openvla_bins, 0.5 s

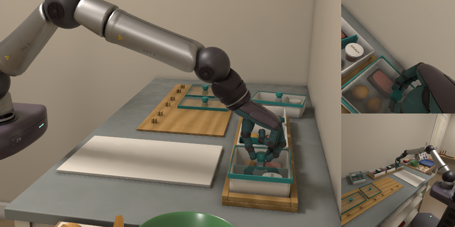R 202 91 1030, 1 96 29, 100 -1 -1, 18, tips 15 31 124, 23 63 125, 6 63 125, -10 42 58, -22 41 53. Base. Camera 1322, 0 -96 -30

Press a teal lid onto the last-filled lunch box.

128 130 129 128 128 128 40 128 123 129 128 130 129 128 132 129 128 128 128 128 128 128 128 128 128
